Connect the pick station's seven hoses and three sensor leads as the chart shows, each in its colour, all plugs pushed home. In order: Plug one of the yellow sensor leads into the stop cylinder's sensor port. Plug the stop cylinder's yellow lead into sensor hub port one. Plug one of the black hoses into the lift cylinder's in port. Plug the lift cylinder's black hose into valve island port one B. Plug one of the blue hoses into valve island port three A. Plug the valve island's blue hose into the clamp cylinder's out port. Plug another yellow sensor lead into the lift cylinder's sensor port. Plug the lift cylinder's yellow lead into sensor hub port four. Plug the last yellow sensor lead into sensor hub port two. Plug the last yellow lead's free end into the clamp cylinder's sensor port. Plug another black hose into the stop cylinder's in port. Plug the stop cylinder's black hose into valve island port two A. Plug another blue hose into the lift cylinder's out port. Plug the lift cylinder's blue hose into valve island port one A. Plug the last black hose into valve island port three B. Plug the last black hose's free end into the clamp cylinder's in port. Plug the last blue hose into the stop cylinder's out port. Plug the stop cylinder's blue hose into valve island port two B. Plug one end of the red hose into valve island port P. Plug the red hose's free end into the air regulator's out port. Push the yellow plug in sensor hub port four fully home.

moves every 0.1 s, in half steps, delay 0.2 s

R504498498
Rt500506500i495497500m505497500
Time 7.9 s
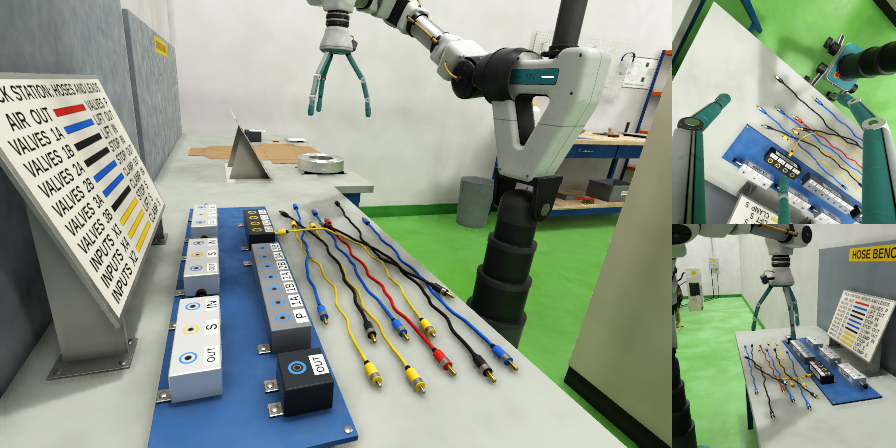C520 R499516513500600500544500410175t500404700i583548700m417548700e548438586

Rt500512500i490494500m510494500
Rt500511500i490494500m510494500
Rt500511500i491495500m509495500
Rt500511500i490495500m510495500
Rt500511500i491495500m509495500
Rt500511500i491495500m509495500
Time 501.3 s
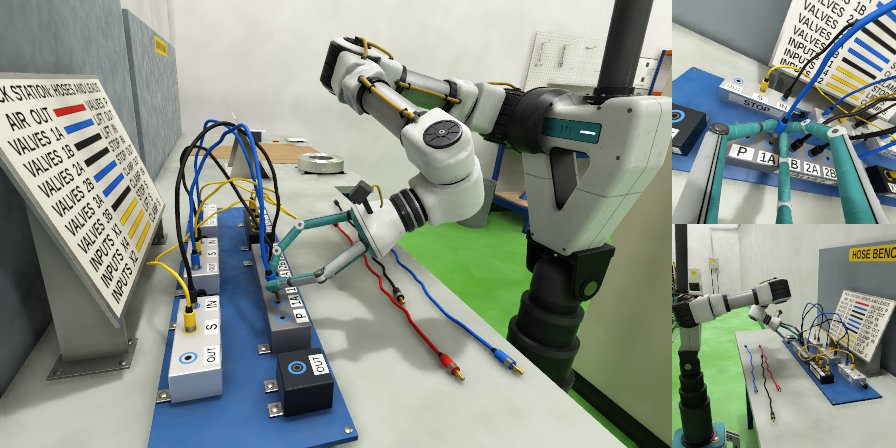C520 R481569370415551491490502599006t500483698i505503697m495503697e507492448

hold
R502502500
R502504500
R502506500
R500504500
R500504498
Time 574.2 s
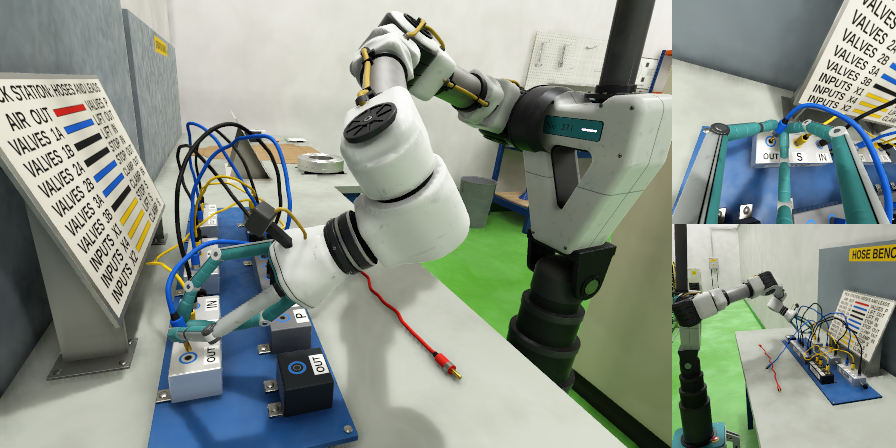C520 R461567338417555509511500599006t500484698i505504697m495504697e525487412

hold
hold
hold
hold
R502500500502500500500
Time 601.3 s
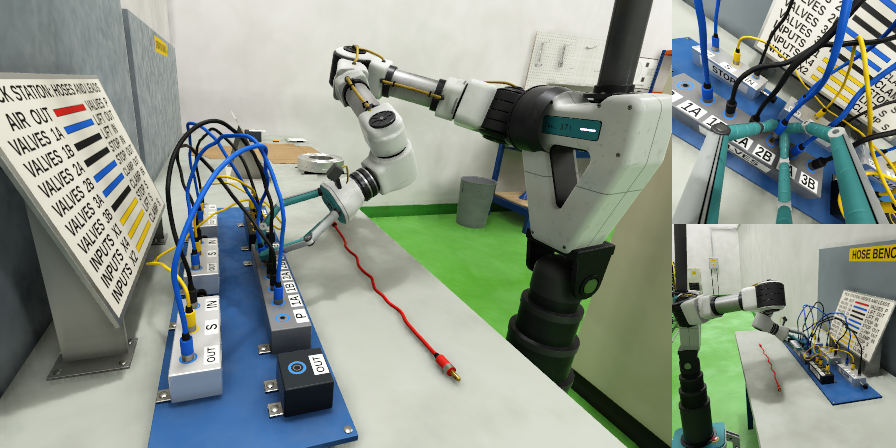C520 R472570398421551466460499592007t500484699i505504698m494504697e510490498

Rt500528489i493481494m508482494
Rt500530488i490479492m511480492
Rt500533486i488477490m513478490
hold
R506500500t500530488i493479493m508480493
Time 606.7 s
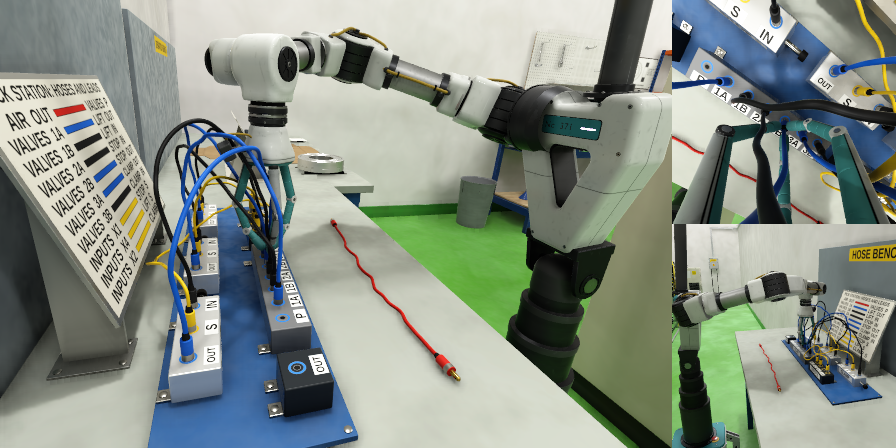C520 R475567397500600500460500592010t500489700i509505699m489507699e508484479

Rt500505498i493496497m506496498
Rt500506497i489494496m509495497
Ri490494497
R500500500
R500504500t500506498m507496497
R500508500t500507498i490494496m509496497
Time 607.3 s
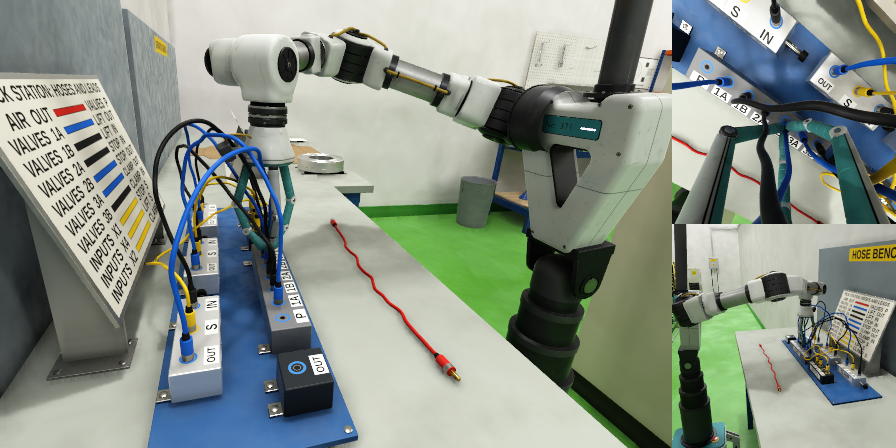C520 R475567397500600500460500592004t500494698i508505699m491505698e508484479

Rt500505498i492496497m507497498
hold
hold
hold
R502508498
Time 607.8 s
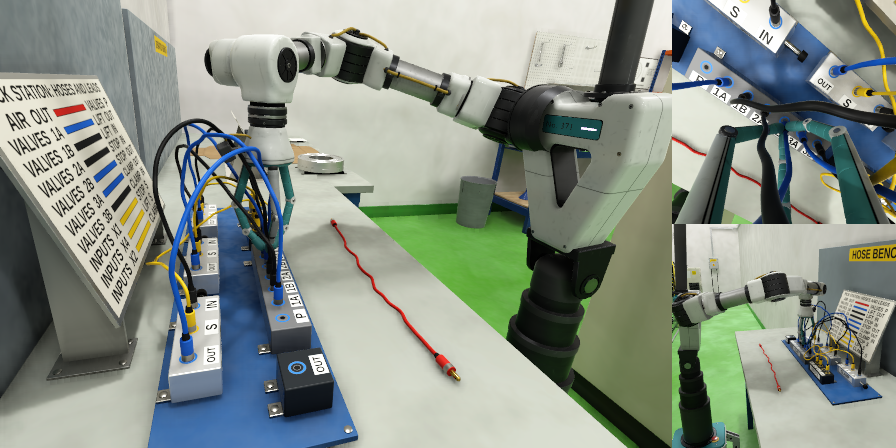C520 R475567397500600500460500592004t500494698i508504698m491504698e508484479

R502510498
R504514498
R502516498
R502518500
R502522500
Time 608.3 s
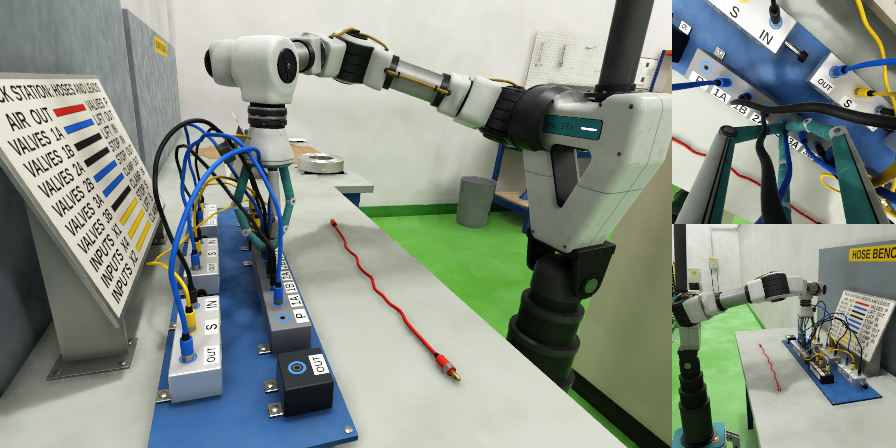C520 R475568397500600500460500592004t500494698i508504698m491504698e508484479

R502524500
R502526500
R502528500
hold
hold
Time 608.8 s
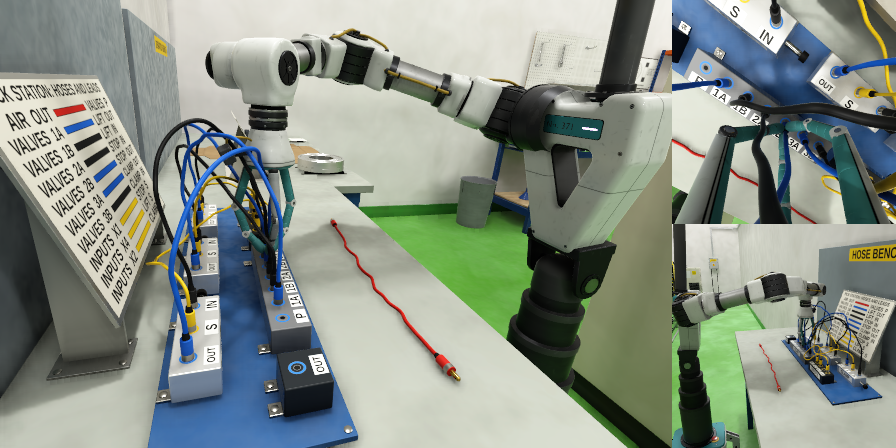C520 R475569397499600499460500592004t500494698i508504698m491504698e507485479

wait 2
R502510502
R504504502500500502500t500499500i497498499m502500499
R508500504493500520500t500490501i505503501m494504501
R514500509482500543500t500484502i511507502m489507502
R523498513470502572500t500485502i512508502m489508503
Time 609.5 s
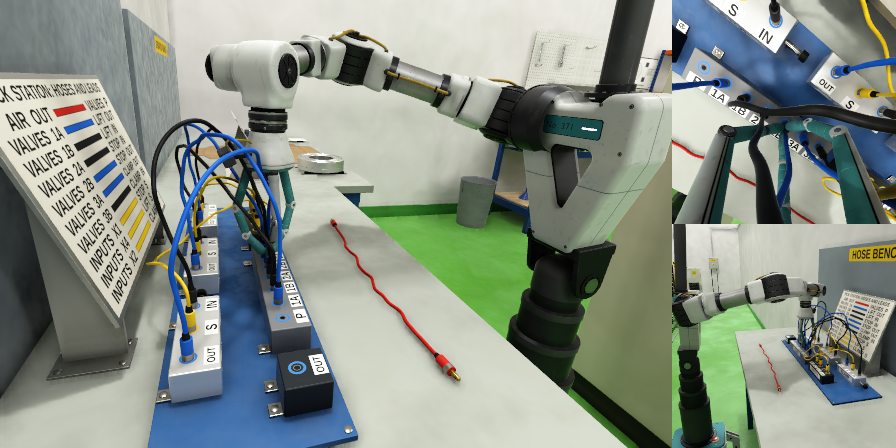C520 R475569397499600499460500592005t500493698i509504698m491504697e507485479

R533492514459500590500t500489501e543442600
R539492512457498596500m498501500e540442572
R540498508457496594500t500500499e522472541
R538494504462496578500t500503500i499500500e505502518
R542480504471498553500e501506512
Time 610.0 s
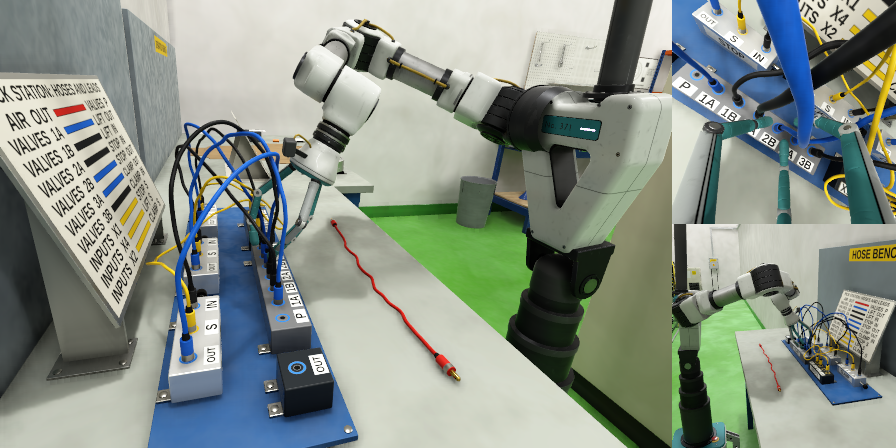C520 R475569399449584480461498592036t500473700i521512700m480512700e513477495

R549460511t500495500i504502500m495503500
R561444521t500489500i510505500m491506500
R573436528500500500500m492505500
R582426534504500492500e540452546
R588416539511500481500e553440557
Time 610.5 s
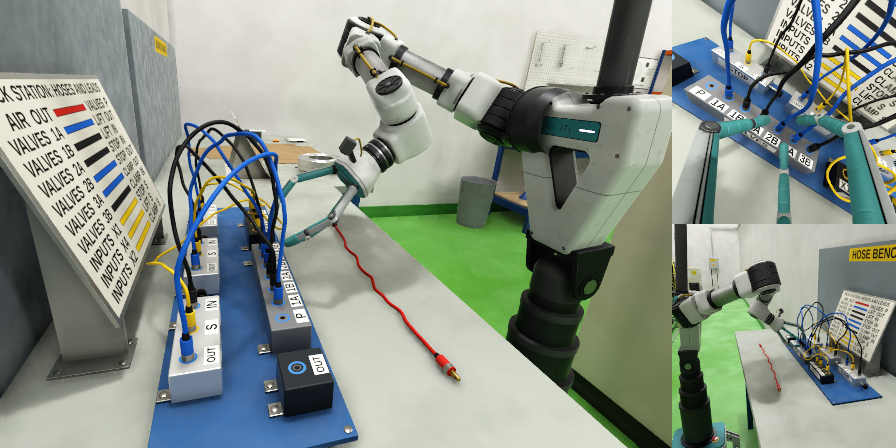C520 R483562401428561468460501592050t500468700i527516700m473516700e516474498

R592402541518500467500e566434568
R589404529518506459500t500505500i495498500m504497500
R574430498514516461500t500511500i491495500m509495500
R562462461510532466500t500513500i489494500m511494500
R556486427508550470500t500503499i497498499m503498499e484444345
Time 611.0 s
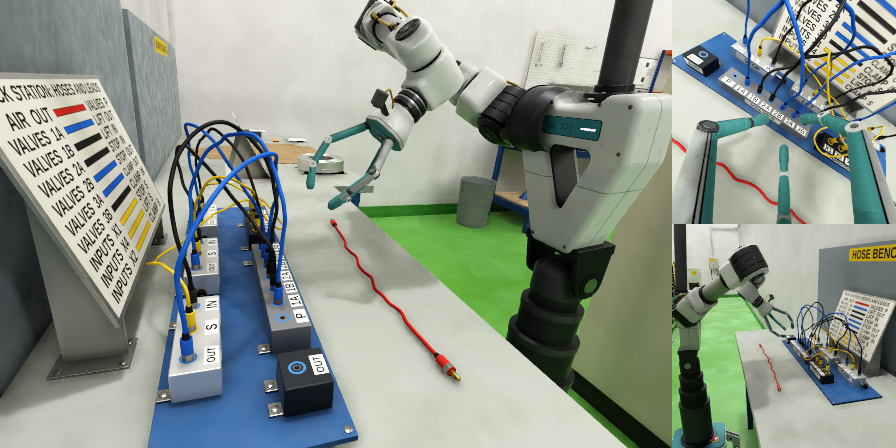C520 R501545409439575475462500592050t500469700i527516700m473516700e526463508

R561496405508566470500t500514496i482489494m518490494e484446309
R566500395506574470500t500504500i496498500m503498500e490462305
R568502393502576470500t500509498i489493497m511493497e496484322
R564504397498576470500t500496502i505503503m495503503e498502346
R562504399494576470500e499514370
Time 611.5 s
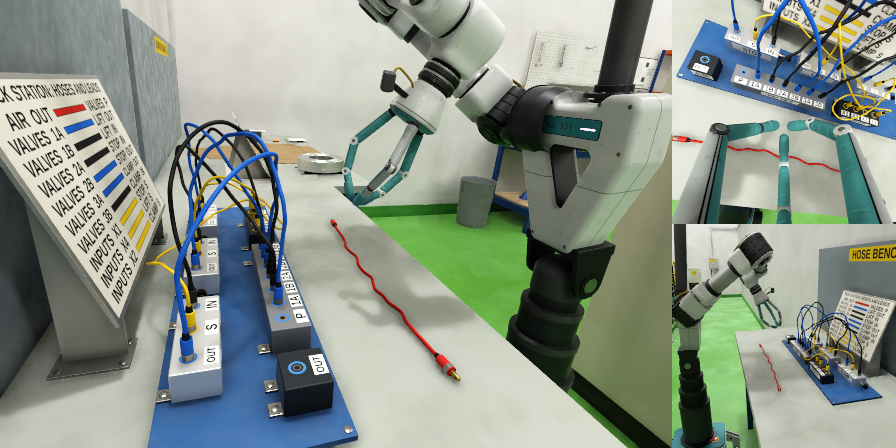C520 R513544395452588499499500600016t500484698i512507698m488507698e525451480

R561504403490578469500e500522388
R561506403486578471500
R561510403483576473500
R561524405481576475500
R559554409479574477500
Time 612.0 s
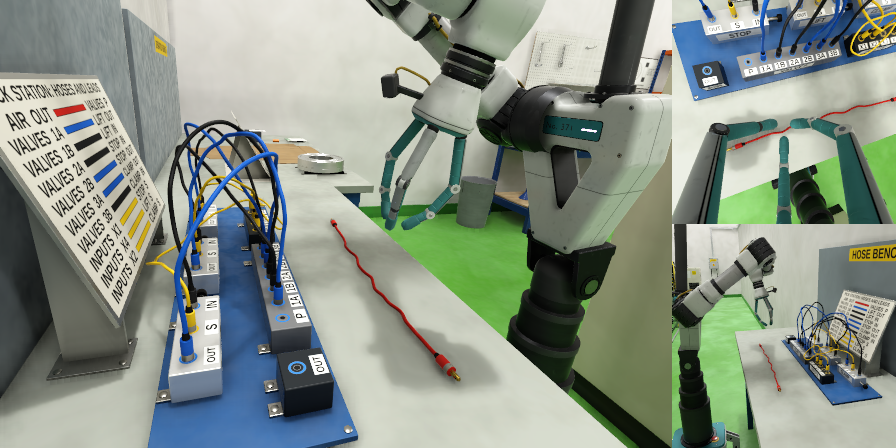C520 R526546376476596514551500586023t500482700i515509700m484509700e525453452

R557586415477572481500
R554614421477566483500
R550622431479558487500e485560449
R541618446482546491500
R530602464486532495500
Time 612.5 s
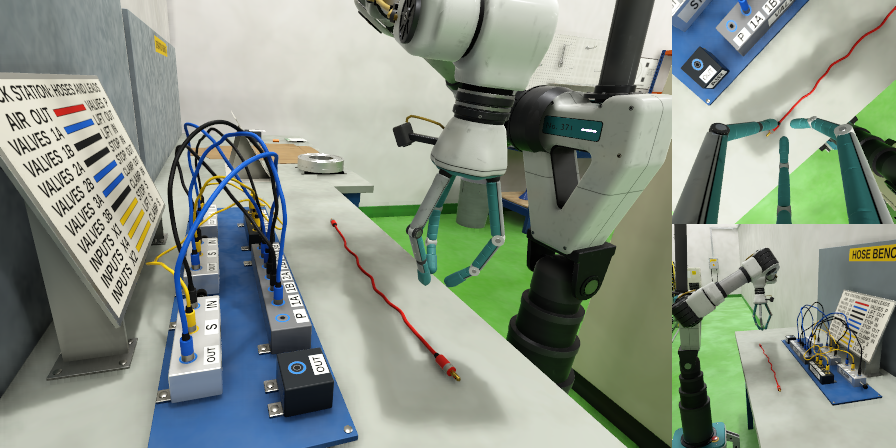C520 R539560358496600507586500551023t500482700i515509700m484509700e523462438

R519582479490518497500
R509558490494510498500
R504532496
R504514498
hold
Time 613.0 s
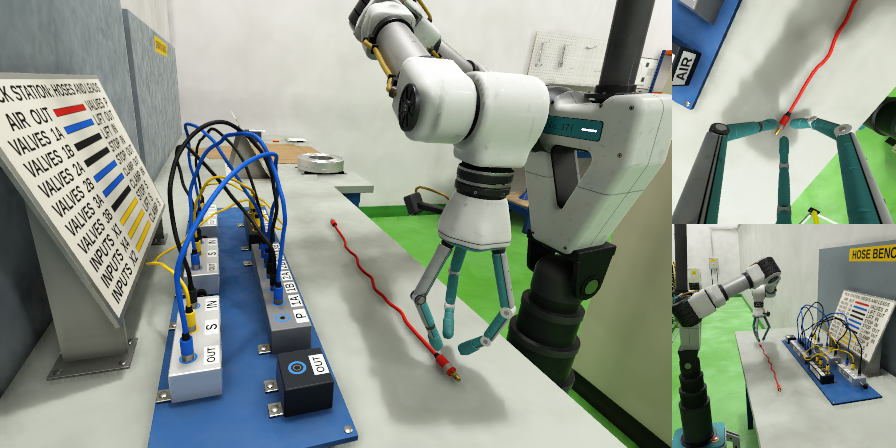C520 R543578352500600500594500534023t500482700i515509700m484509700e521471431

hold
hold
R502508500t500499500i502501500m499501500
R504516500502498502500t500498500m498501500
R504526500
R506530500
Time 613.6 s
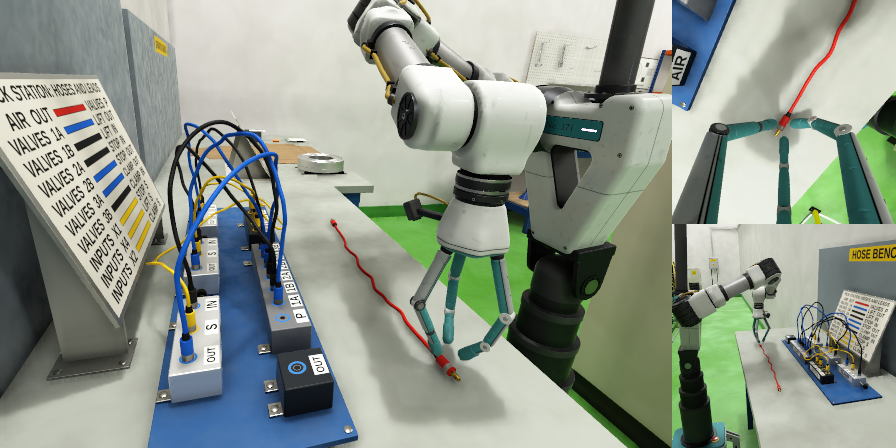C520 R543580351500600500594500534024t500481700i516509700m484509700e520472430

R504528500
R502526500
R502520498
R502516498
hold
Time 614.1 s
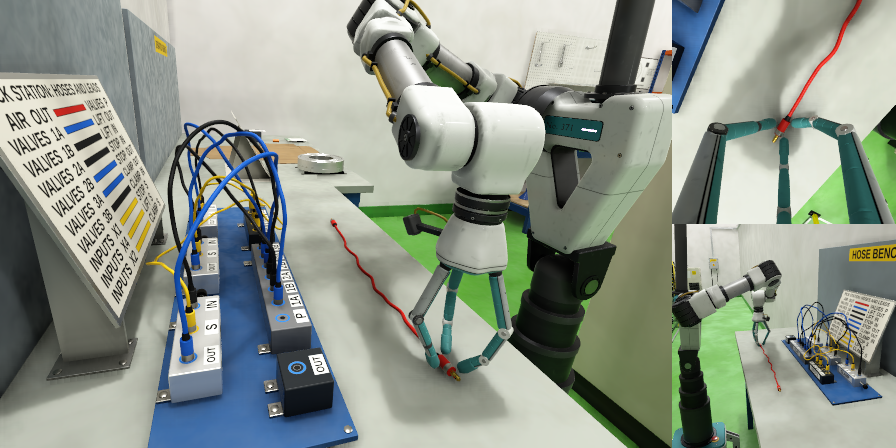C520 R544585352500600501594500535027t500480700i517510700m483510700e520475428

hold
hold
Rt500505500i496498500m504498500
hold
Rt500505500i496498500
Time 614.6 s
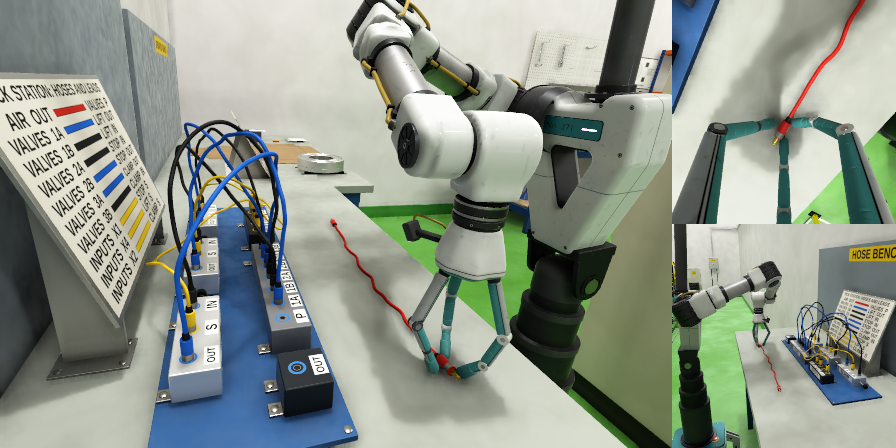C520 R544587352500600500594500535027t500480700i517510699m483510699e520476428

Rt500505500i496498500m504498500
Rt500500499i500499500m504497500
Rt500503499i497498499m502498499
Rt500510497i489493496m508494497
Rt500517495i481489493m515491494
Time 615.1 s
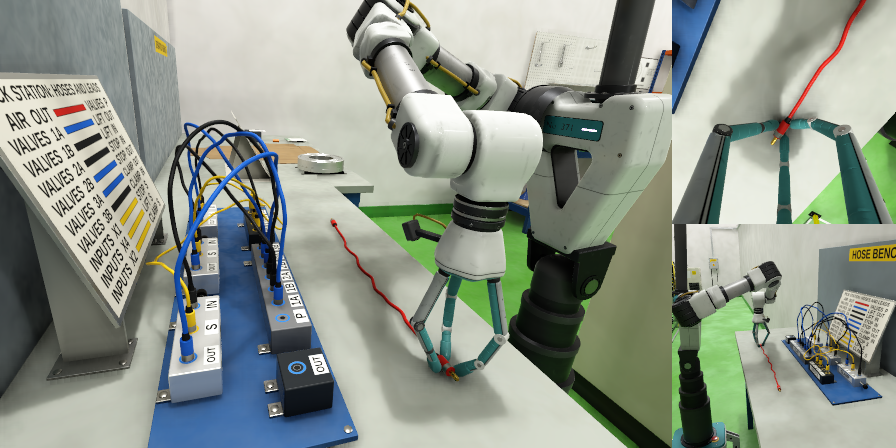C520 R544587352499600500594500535019t500484700i515509700m487508700e520476428

R502502502492500496500t500518493i480487491m517489492
R502500506476500491500t500517494i484486492m512489494
R499498510463500486500t500517494i493487495m508487495
R497498514455500482500i493486496
R497498514451500481500m507486495
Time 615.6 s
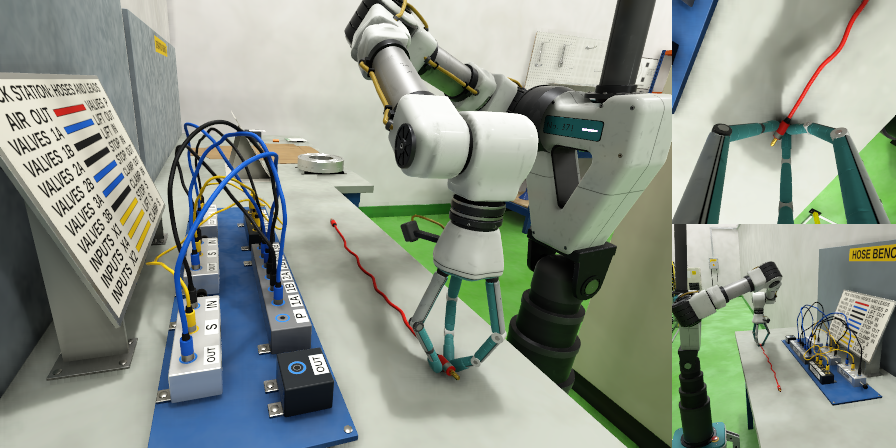C520 R544587351501600497594500535008t500486699i505507697m495507697e518476431

R497500514451500479500t500518494i494485496
R497500512451500481500m506486496
R499500512451500481500
R497502510451500481500i496485496
R499502510451500481500i497485496m506486495e477600629
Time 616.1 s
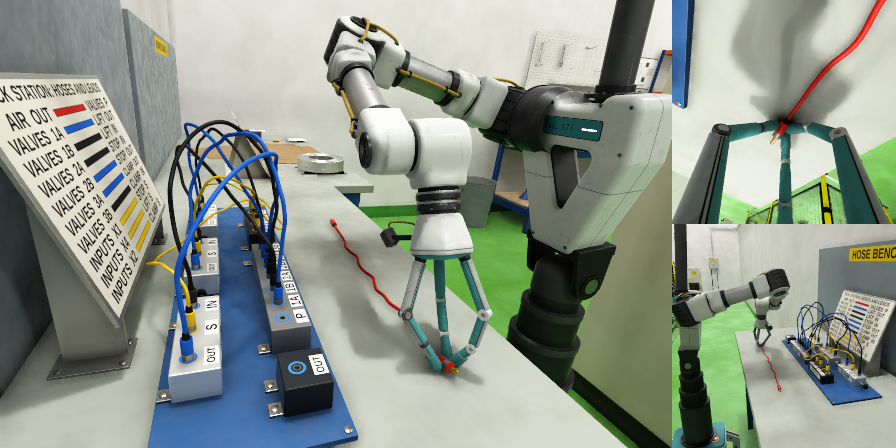C520 R543587352513593465594500535007t500485699i505506697m495506697e508484455

R500500508459500484500e486592609
R502490504i498485497m504486496e494560572
R502474498492500498500e501510526
R504456492512498505500e505458484
R507444490524500509500t500520493i499485497m503485496e512418455
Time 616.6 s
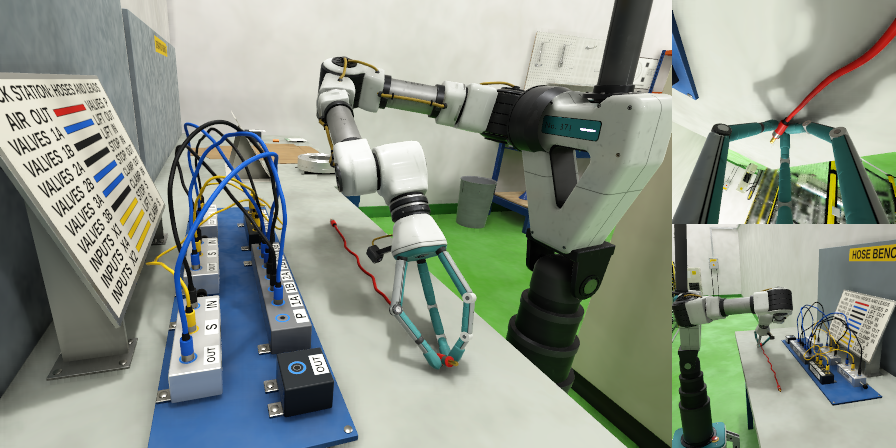C520 R543586353522576439594500534007t500484699i505505697m494505697e504500477

R507438490531500512500e517406443
R506448492529500512500
R504466496
hold
hold
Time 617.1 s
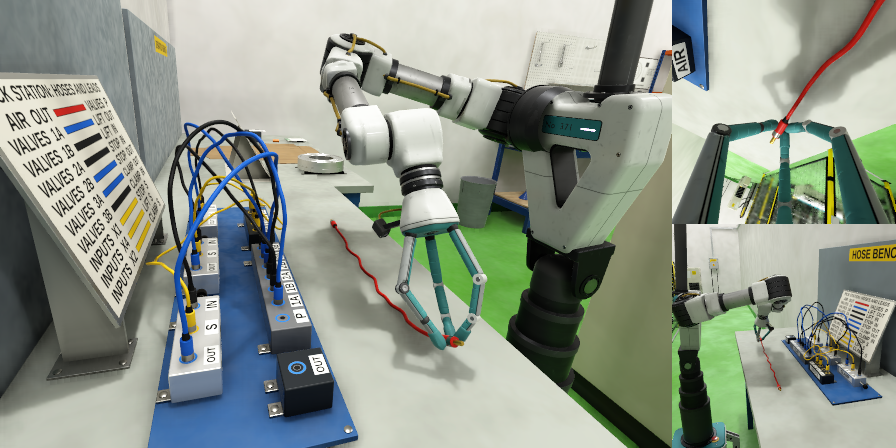C520 R544576352518584450594500535007t500484700i506505697m495504697e507486469

hold
R502498498
Rt500522492i499486497m502486497
R498492498506496502500t500532486i491481493m510481493
R492478498514490507500t500535484i487478490m514478490
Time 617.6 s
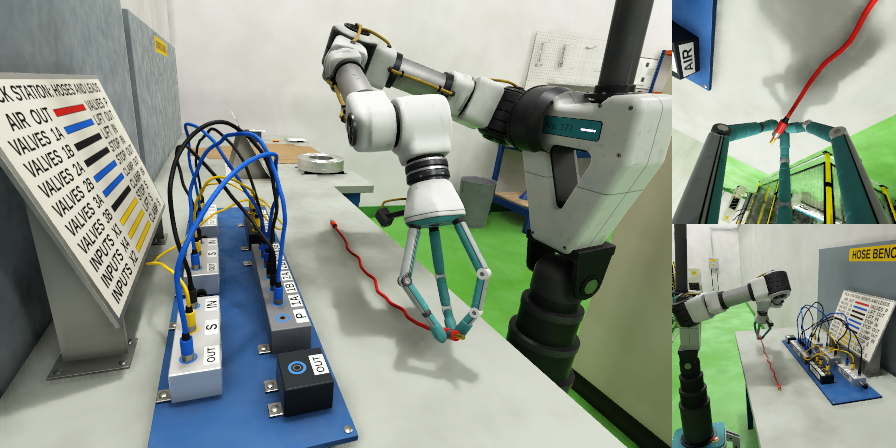C520 R544575352517587453594500535007t500484700i506505697m495504697e507483467

R484456497525478513500t500532486
R476436497539468520500
R470426496549458525500m512477490
R462428494552454531500i489478491
R456442496550452535500
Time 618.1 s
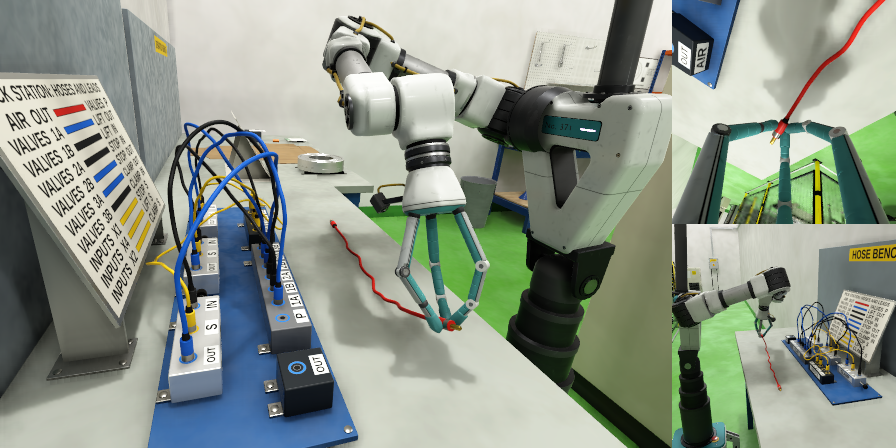C520 R541570353516592465590501544006t500484699i505504697m496504697e509479461

R448458495548450539500i490477491m510477491
R442472497544450542500
R438480497542450546500
R438484499537450550500t500533486i491478492
R440486503535450552500
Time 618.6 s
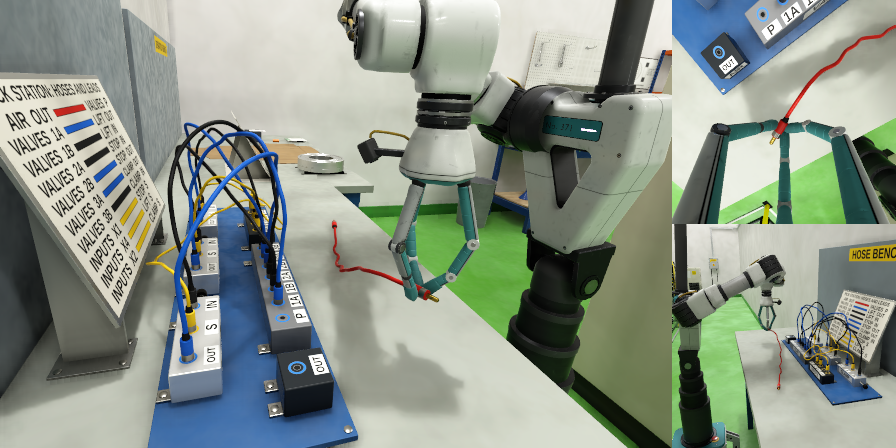C520 R530560355499600501570500571006t500484699i505504697m495504697e518468440

R440488505531450554500
R440492507527450556500
R435498509523450557500e554458463
R431508510519450559500
R425518514515452561500e535478476
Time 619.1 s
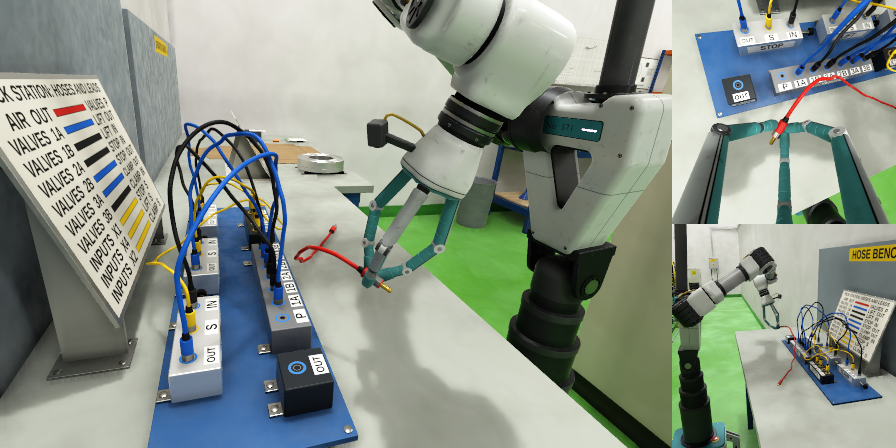C520 R515557357462591518542500591006t500484699i505504697m495504697e529460427

R421530516511452563500e511504481
R419540516507454558500e485532487
R421548514503460552500e462556492
R433548508502470542500e452570495
R448544505500482532500e450576497
